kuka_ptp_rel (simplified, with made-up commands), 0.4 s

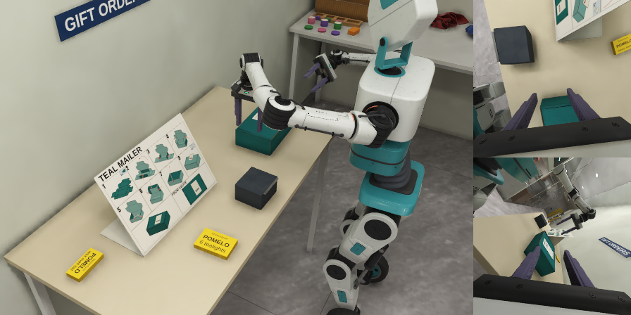R joints 6 68 -12 84 -26 80 -152, 421 -295 154, 17 98 -10, 58 -2 82, 60. L joints 106 33 -97 86 -76 93 -39, 506 164 180, 0 0 -100, 100 -4 0, 77. Torso joints 382. Base. Camera -77 1461 1135, 35 -71 -62, -90 -44 0

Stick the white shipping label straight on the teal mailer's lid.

END
